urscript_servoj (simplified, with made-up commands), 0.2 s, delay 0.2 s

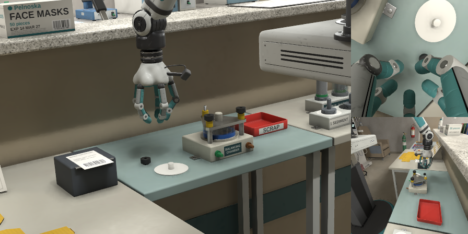R joints -18 53 90 0 37 -47, 615 183 127, 0 0 -100, 42 91 0, 37, tips 0 -27 147, 25 -8 146, 16 21 146, -15 21 147, -25 -8 147. Torso joints 799. Base. Camera -678 972 532, 81 -53 -26, -56 -82 -6
servoj([-0.3160, 0.9251, 1.5639, 0.0046, 0.6479, -0.8242])
rq_move(196)
set_thumb([0.000, -0.027, 0.147])
set_index([0.025, -0.008, 0.146])
set_middle([0.016, 0.021, 0.146])
set_ring([-0.015, 0.021, 0.147])
set_little([-0.025, -0.008, 0.147])
set_torso([0.799])
set_base([0.000, 0.000, 0.0000])

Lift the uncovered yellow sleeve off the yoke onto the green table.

servoj([-0.2198, 0.8447, 1.6442, 0.0038, 0.6483, -0.2408])
set_thumb([0.000, -0.026, 0.147])
set_little([-0.024, -0.009, 0.147])
set_base([0.000, 0.000, 0.0001])
